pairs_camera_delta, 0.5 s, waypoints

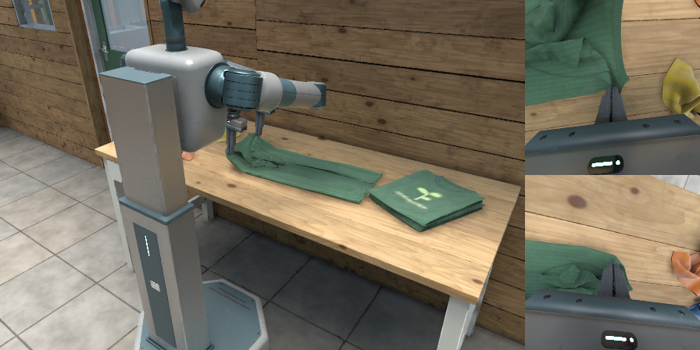R -141 -106 1832, -8 84 53, -84 -35 42, 2. L -18 -204 2009, -8 85 53, -84 -35 42, 2. Base. Camera 1648, -3 -88 -47

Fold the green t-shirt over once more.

R: position x=+0 y=-2 z=-3 rotation rx=+0.1 ry=-0.3 rz=+0.4 grip=-1 | L: position x=+1 y=-2 z=-2 rotation rx=+0.4 ry=-0.4 rz=+0.7 grip=-2 | base forward=+0 left=+0 turn_left=+0.0
